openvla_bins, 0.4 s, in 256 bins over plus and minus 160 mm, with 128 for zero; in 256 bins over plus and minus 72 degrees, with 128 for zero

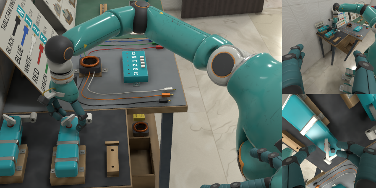R -207 77 1268, -1 80 59, -81 -35 47, 50, tips 0 -42 142, 12 25 131, -12 25 130. L 164 138 783, -67 1 74, 68 -39 62, 126, tips 0 75 145, 12 -74 147, -12 -74 147. Base. Camera 907, 0 -80 -60

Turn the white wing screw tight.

131 132 127 128 128 128 86 128 128 128 128 123 128 128 123 128 128 128 128 128 128 128 255 128 128 128 128 128 128 128 128 128 128 128 128
